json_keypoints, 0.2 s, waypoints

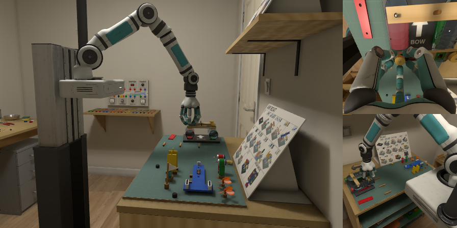R 538 248 981, 0 -1 -100, 58 -81 1, 32, tips 0 -24 147, 23 -7 147, 14 20 146, -14 19 146, -23 -8 147. Base. Camera 600 -1149 1245, -12 98 -15, 99 12 1
{"arm": {"points": [538.0, 249.0, 1100.9, 523.1, 269.3, 980.8, 553.1, 227.2, 981.0], "thumb": [0.0, -24.0, 146.5], "index": [22.7, -7.3, 146.6], "middle": [13.5, 19.5, 146.2], "ring": [-14.0, 19.4, 146.4], "little": [-22.6, -8.1, 146.6]}, "base": [0.0, 0.0, 0.000]}

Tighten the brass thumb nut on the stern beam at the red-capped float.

{"arm": {"points": [538.2, 249.0, 1100.6, 516.2, 261.7, 980.5, 560.7, 234.6, 980.7], "thumb": [0.0, -23.4, 145.9], "index": [23.2, -7.3, 146.6], "middle": [13.7, 19.6, 146.2], "ring": [-14.2, 19.8, 146.6], "little": [-22.6, -7.9, 146.7]}, "base": [-0.1, -0.1, 0.000]}
